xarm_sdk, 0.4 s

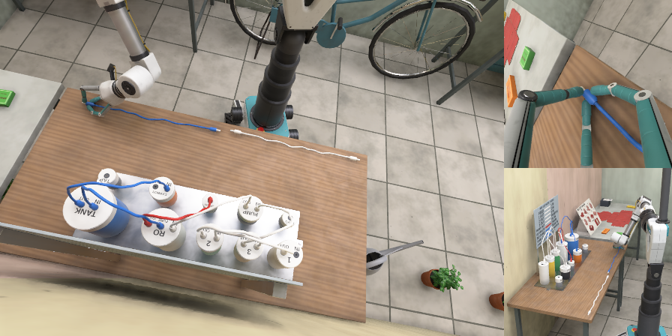R 151 -770 12, -22 -73 -64, 18 62 -76, 14, tips 0 -15 199, 12 4 198, -12 4 198. Base. Camera 808 -358 909, -36 17 -92, 13 98 13
arm.set_servo_cartesian([151.3, -769.9, 11.9, -130.1, -0.1, 163.3])
arm.set_gripper_position(69)
arm.move_thumb(0.0, -14.7, 198.9)
arm.move_index(12.5, 4.1, 198.0)
arm.move_middle(-12.0, 3.8, 198.3)
base.move(0.0, 0.0, 0.0)

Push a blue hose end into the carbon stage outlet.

arm.set_servo_cartesian([151.8, -769.8, 12.9, -130.3, -0.1, 163.3])
arm.set_gripper_position(0)
arm.move_thumb(0.0, -0.4, 193.6)
arm.move_index(-5.9, -3.3, 191.0)
arm.move_middle(7.5, -3.6, 191.3)
base.move(0.1, -0.1, 0.0)
